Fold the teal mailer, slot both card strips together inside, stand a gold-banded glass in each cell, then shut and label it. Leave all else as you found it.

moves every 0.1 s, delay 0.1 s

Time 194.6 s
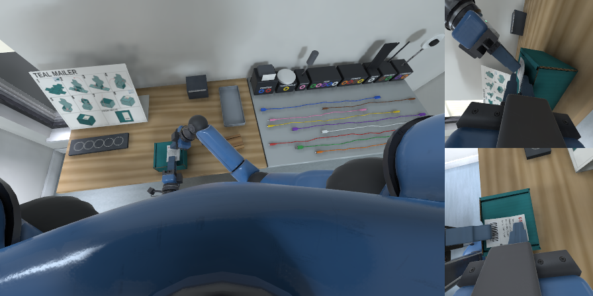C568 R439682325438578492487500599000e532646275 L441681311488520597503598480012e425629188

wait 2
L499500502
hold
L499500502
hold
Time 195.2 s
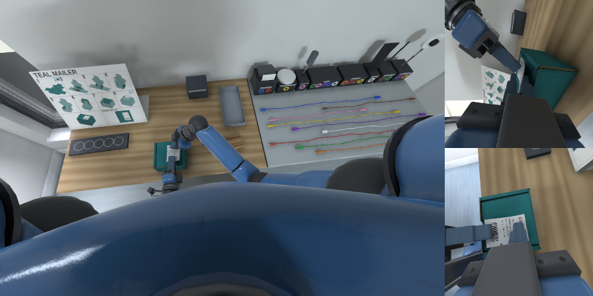C568 R439682325438578492487500599000e532646275 L441680311488520597503598480012e426630188

hold
hold
L501499491496500500500
L502498483493500499504
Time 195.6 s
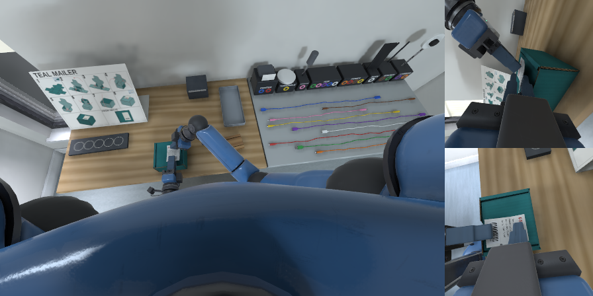C568 R439682325438578492487500599000e532646275 L440680311487521597503598479012e426630188

L500497483490500499500
L499494488488499499511
L500492491485499498500
R500506500 L501490492483500498507
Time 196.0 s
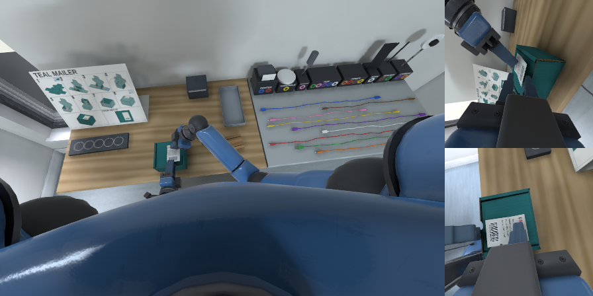C568 R439682325438578492487500599000e532646275 L441678304488537592505593463023e411624188

R500500499 L501488491483500498500
R500495498 L502488493485500498504
R500492494 L501484504490501499500
R501492490 L499481515
